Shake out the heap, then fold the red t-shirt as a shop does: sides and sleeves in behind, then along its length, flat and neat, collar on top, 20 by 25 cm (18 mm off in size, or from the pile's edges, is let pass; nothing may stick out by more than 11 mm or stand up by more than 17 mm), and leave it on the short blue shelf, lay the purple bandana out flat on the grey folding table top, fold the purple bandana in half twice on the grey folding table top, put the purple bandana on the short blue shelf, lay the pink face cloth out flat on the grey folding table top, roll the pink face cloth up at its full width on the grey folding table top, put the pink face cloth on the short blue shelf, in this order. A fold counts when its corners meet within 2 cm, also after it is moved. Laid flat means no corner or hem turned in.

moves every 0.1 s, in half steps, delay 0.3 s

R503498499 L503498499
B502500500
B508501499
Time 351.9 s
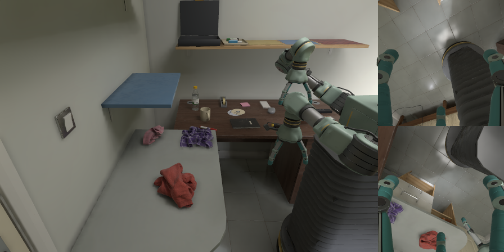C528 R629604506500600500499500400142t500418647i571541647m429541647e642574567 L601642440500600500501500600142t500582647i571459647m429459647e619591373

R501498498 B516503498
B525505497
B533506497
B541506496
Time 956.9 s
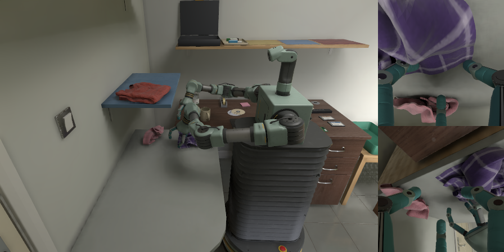C528 R490671590469582452549471418074t500455647i539523647m461523647e575639636 L483687545460591510523520405081t500549646i542476647m458476647e521635470

L501502498
hold
hold
L501500498
L501502498
Li501499500
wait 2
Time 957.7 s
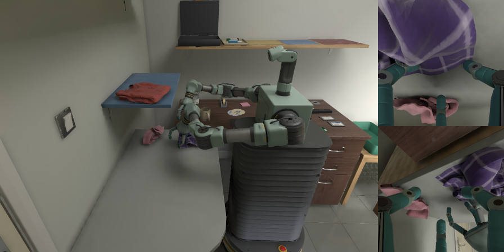C528 R490671590469582452549471418074t500455647i539523647m461523647e575639636 L483687545461591510523520405081t500549646i542476647m458476647e521636470

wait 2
Lt500495501i496502501m504502500
L504502497
Lt500495500m505502500
L505502498t500495500i496503500m505502500
L506502497t500495500i496503500m504502500
L506502497t500495500i496503500m504503500
L506502497t500495500i496503500m504503500
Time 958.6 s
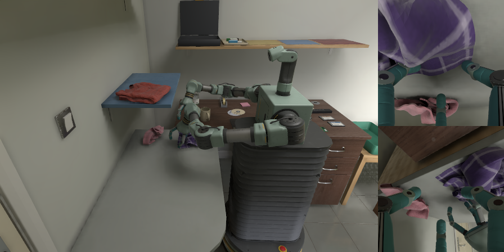C528 R490671590469582452549471418074t500455647i539523647m461523647e575639636 L483687545461591510523520405074t500546647i539477647m461478647e521635470

L508502498t500494500i496504500m505503500
L508502498t500494500i496504500m505503500
L508504498t500494500i495503500m505503500
Lt500494500i495503500m505503500
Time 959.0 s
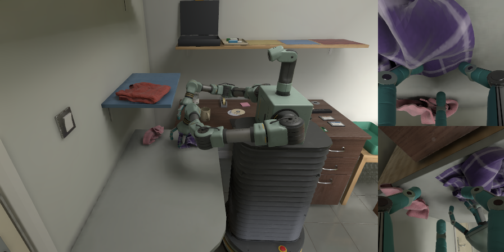C528 R490671590469582452549471418074t500455647i539523647m461523647e575639636 L484687545460591510523520405064t500541647i534479647m466481647e521636469

L506502497t500494500i495503500m505503500
L507504499t500494500i495503500m505503500
L507502499t500494500i495503500m505503500
L508504498t500494500i495503500m505503500
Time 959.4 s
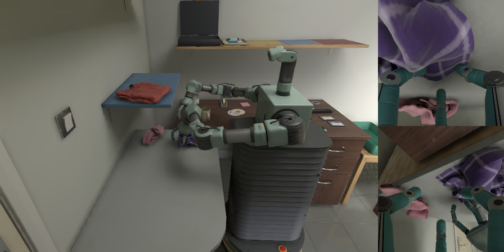C528 R490671590469582452549471418074t500455647i539523647m461523647e575639636 L484688544460591510523520405051t500535647i529483647m472484647e521636469

Lt500494500i495503500m505503500
L506502497t500494500i495503500m505503500
L507502499t500494500i495503500m505503500
L507504499t500494500i495503500m505503500
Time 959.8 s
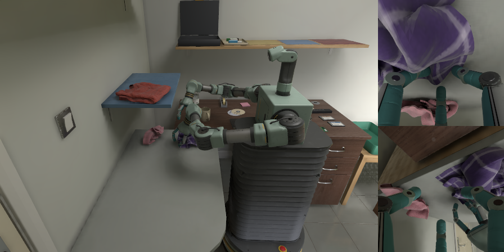C528 R490671590469582452549471418074t500455647i539523647m461523647e575639636 L485688544460591510523520405037t500528647i523486647m478487647e521636469

L508504498t500494500i495503500m505503500
Lt500495500i495503500m505503500
L506502497t500495500i495504500m505503500
L507502499t500495500i495504500m505503500
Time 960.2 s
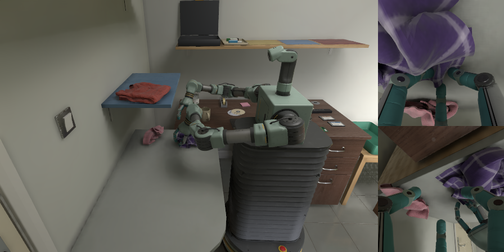C528 R490671590469582452549471418074t500455647i539523647m461523647e575639636 L486688544460591510523520405024t500520647i518489647m484491647e521636469

L507502499t500495500i495504499m506503499
L508502498t500495500i495504499m506503499
L508502498t500495500i495503499m505503499
L508504498t500495500i495503500m505503500
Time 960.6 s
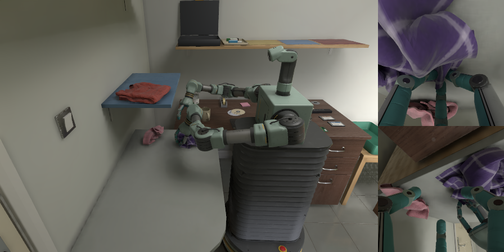C528 R490671590469582452549471418074t500455647i539523647m461523647e575639636 L487689544460591510523520405011t500514647i512493647m489494647e521637468

Lt500495500i495503500m505503500
Lt500494500i499501499m507503499
L505504498t500493497i492506495m510505495
Lt500484491i479513486m522512485
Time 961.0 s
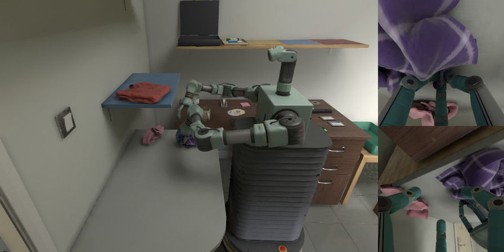C528 R490671590469582452549471418074t500455647i539523647m461523647e575639636 L487689544460591510523521405002t500509647i508495648m493496648e521637468

Lt500476483i469520475m531518473
L504502497t500473481i466521471m534519469
Lt500474482
hold
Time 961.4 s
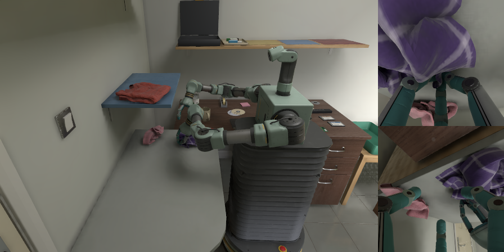C528 R490671590469582452549471418074t500455647i539523647m461523647e575639636 L487689544460591510523521405000t500507648i508494648m494496649e521637468

L504502497
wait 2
L502494496
L501486494
L499474490m533519470
L497464485t500479487i472517479m528516478
L495460477t500485492i479513487m521511486
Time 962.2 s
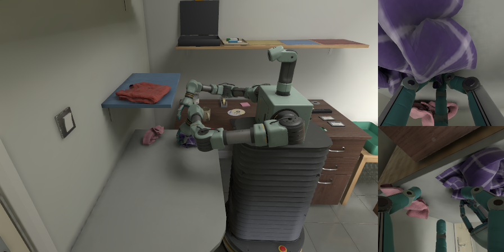C528 R490671590469582452549471418074t500455647i539523647m461523647e575639636 L488689544460591510523521405000t500506647i508494648m494497649e521637468

L493464467501502503500t500486492i481512488m519510487
L494470460
L493476458501504503500t500486492
L495482454501502503500
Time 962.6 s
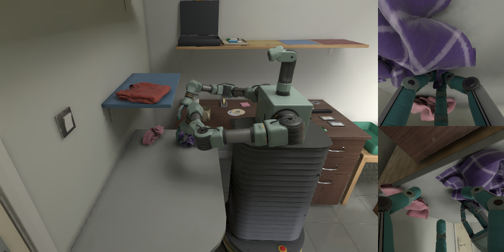C528 R490671590469582452549471418074t500455647i539523647m461523647e575639636 L487684542460591510523520405000t500507648i508495648m494497649e520634466

L495486454501502503500
L498490453501502503500
L496494452501502503500
L497496451501502503500
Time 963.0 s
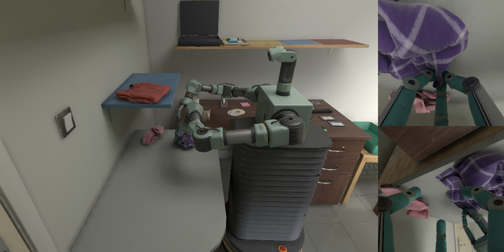C528 R490671590469582452549471418074t500455647i539523647m461523647e575639636 L485680535459591511521521405000t500507648i508495648m494497649e518632459

L497498451501502503500
L499498452
L499498452501502503500
L499498452
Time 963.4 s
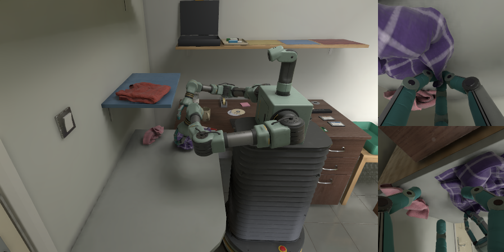C528 R490671590469582452549471418074t500455647i539523647m461523647e575639636 L485679528458590512519522404000t500507648i508495648m494497649e518632451

L497498451501502503500
L497498451
L497500451499502502500
L499498452
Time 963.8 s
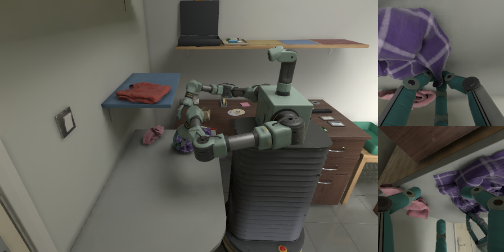C528 R490671590469582452549471418074t500455647i539523647m461523647e575639636 L484679520457589513518523404000t500507648i508495648m494497649e518632442

L499498452501502503500
L499498452
L499500452501502503500
L499500452
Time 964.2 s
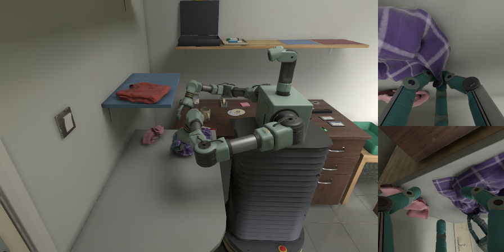C528 R490671590469582452549471418074t500455647i539523647m461523647e575639636 L483680513456589513517523404000t500507648i508495648m494497649e519633434

L501500453501502503500
L501500453
L501500453
L500500450502502501500
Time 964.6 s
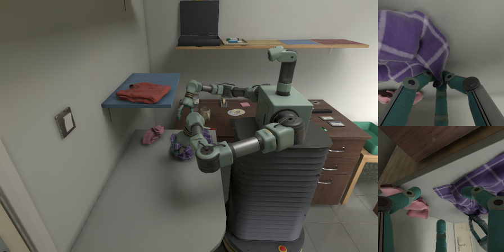C528 R490671590469582452549471418074t500455647i539523647m461523647e575639636 L483680504455588514516523404000t500507648i508495648m494497649e521634426

L500500450501502503500
L502500451
L501500453501502503500
L501500460
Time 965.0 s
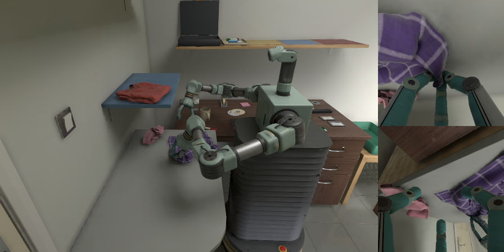C528 R490671590469582452549471418074t500455647i539523647m461523647e575639636 L482680496454588515515524404000t500507648i508495648m494497649e523635419

L501500469
L502500480
hold
L502498496
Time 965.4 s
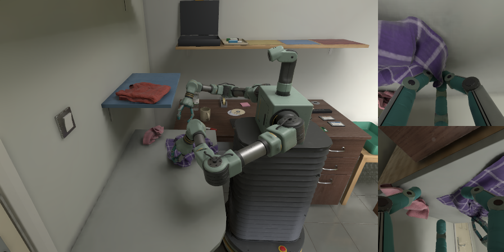C528 R490671590469582452549471418074t500455647i539523647m461523647e575639636 L482681489453587516513525404000t500507648i508495648m494497649e527636411

hold
hold
B500503500
B498512500
B496525500
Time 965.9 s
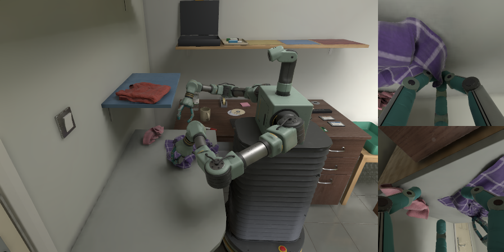C528 R490671590469582452549471418074t500455647i539523647m461523647e575639636 L482681486453587516513525404000t500507648i508495648m494497649e528636409

B494538500
B492550501
B491559501
B490565501
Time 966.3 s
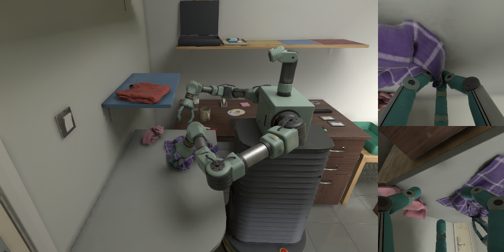C528 R490672585469582452549471418074t500455647i539523647m461523647e575639631 L482681481453587516513524404000t500507648i508495648m494497649e528636404

B490567500
B489567500
B490564501
B491557501
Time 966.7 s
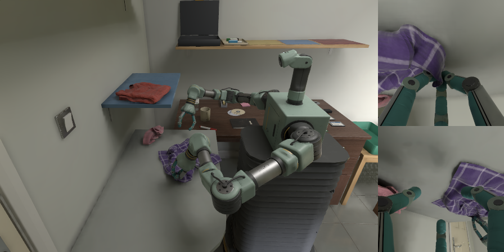C528 R492671562469582452550472418074t500455647i539523647m461523647e576639609 L484681458453587516513525404000t500507648i508495648m494497649e531636381

B493548501
B494537500
B496524500
B498510500
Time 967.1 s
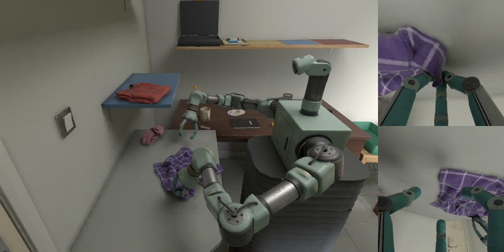C528 R494671533469582453550472418074t500455647i539523647m461523647e579639583 L487681429453587516513525404000t500507648i508495648m494497649e533636355

hold
hold
hold
hold
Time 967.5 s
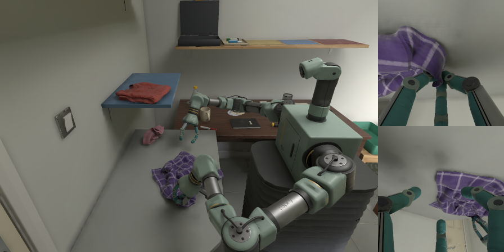C528 R495671524469582453550472418074t500455647i539523647m461523647e580639571 L488681421453587516513525404000t500507648i508495648m494497649e534636344

hold
hold
hold
hold
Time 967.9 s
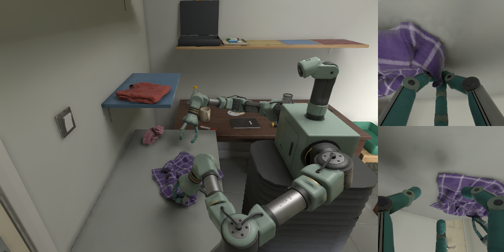C528 R495671526469582452550471418074t500455647i539523647m461523647e580639572 L488681422453587516513525404000t500507648i508495648m494497649e534636345

hold
hold
hold
R495496488500504500500t500496500i503502500m496502500
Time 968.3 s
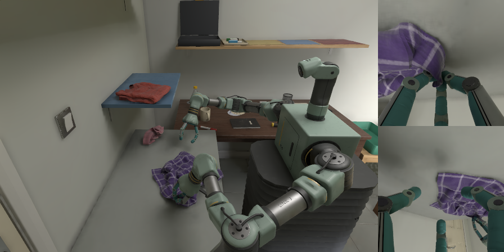C528 R495671525469582452550471418074t500455647i539523647m461523647e580639572 L488681422453587516513525404000t500507648i508495648m494497649e534636345

R487496474500508500500
R474496456501516498500t500497500
R466498445503520499500
R459498437504524497500
R458498436503524499500
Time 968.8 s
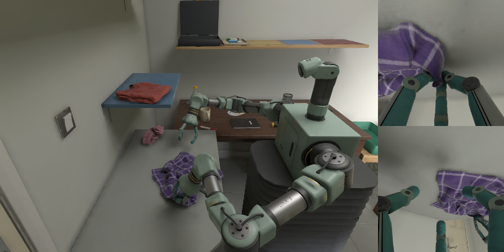C528 R494671523468582453547471417080t500452647i541524647m459524647e579640571 L488681422453587516513525404000t500507648i508495648m494497649e534636345

R456498435501524498500
R456500435501524498500
R456500435501526498500
R456502435504526497500
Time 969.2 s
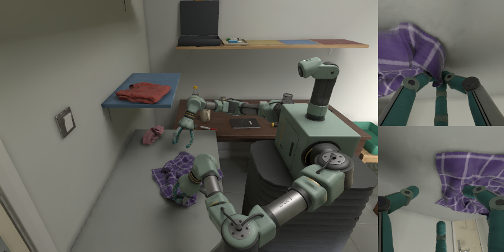C528 R486672514463583459536472411081t500451647i542524647m458525647e571642566 L488681422453587516514525404000t500507648i508495648m494497649e534636345

R455500437503526499500
R455500437503524499500
R457500438501524498500
R457500438501524498500
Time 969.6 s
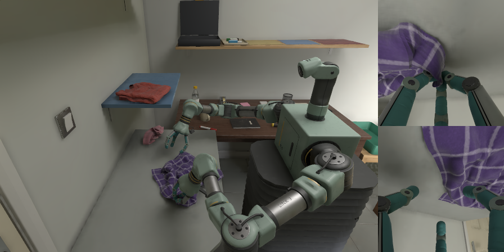C528 R478672503459584465522472406081t500451647i542524647m458525647e562643558 L488681422453587516513525404000t500507648i508495648m494497649e534636345

R457502438501522498500
R455502437503522499500
R455502437503520499500
R455502437503522499500e450478429
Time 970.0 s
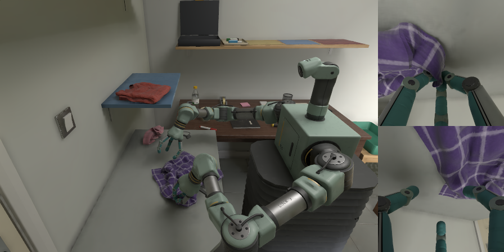C528 R471673494456585471510473404081t500451647i542524647m458525647e553643549 L488681422453587516513525404000t500507648i508495648m494497649e534636345

R454504438501522498500e451462435
R453506440501522498500e452456433
R451510444501522498500e456464426
R453514449503520499500e462470424
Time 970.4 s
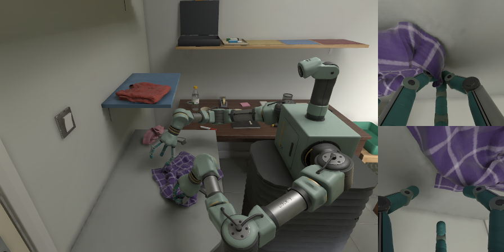C528 R462674483453586479496474404081t500451647i542524647m458525647e545642538 L488681421453587516513525404000t500507648i508495648m494497649e534636345

R459518462e471478436
R470518475
R486514488500502500500
R496506495
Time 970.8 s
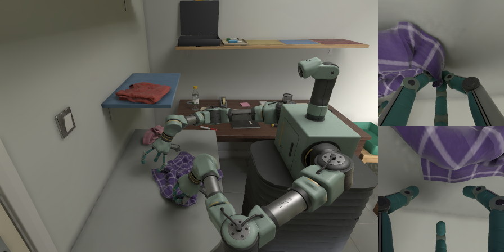C528 R453676474452587486483475405081t500451647i542524647m458525647e538636527 L488681421453587516513525404000t500507648i508495648m494497649e534636345

hold
hold
hold
hold
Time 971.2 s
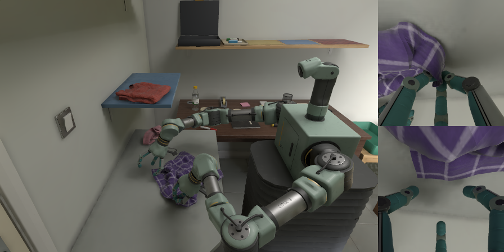C528 R450679471452587487482475405081t500451647i542524647m458525647e535634521 L488681421453587516513525404000t500507648i508495648m494497649e534636345

hold
R504496502
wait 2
R504500500
R505502498
R508506498
R509510496500498500500
R509512496
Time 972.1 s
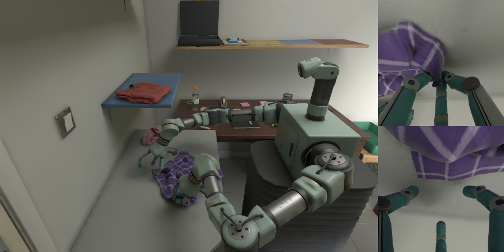C528 R450679472452587487482475405081t500451647i542524647m458525647e535634521 L488681421453587516513525404000t500507648i508495648m494497649e534636345

R507514495499498502500
R505514498501498503500
R505516498
R504514500
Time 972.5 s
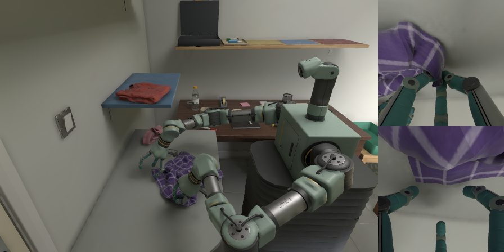C528 R451681471452587486482475405081t500451647i542524647m458525647e536636521 L488681421453587516513525404000t500507648i508495648m494497649e534636345

R503514499
R502512501
R502510501
hold
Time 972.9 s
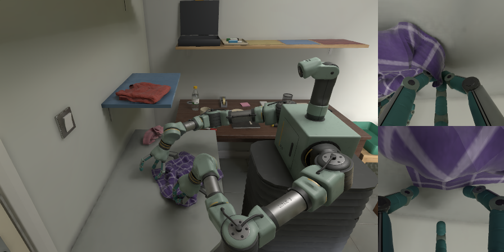C528 R452684471451586486484476404081t500451647i542524647m458525647e536638522 L488681421453587516513525404000t500507648i508495648m494497649e534636345

hold
hold
hold
R503500499
